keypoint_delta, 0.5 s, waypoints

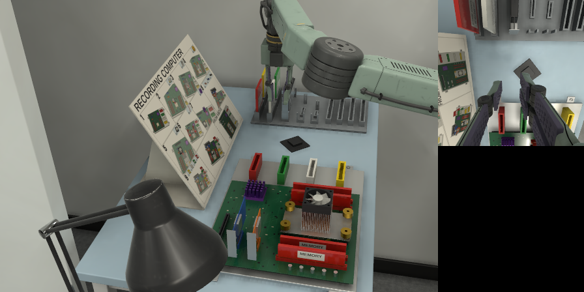R 122 667 1278, 0 100 -1, 97 0 -25, 28. Base. Camera 809, -3 54 84, 100 5 0

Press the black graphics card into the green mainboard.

R545507661502501502502501502 B500500500
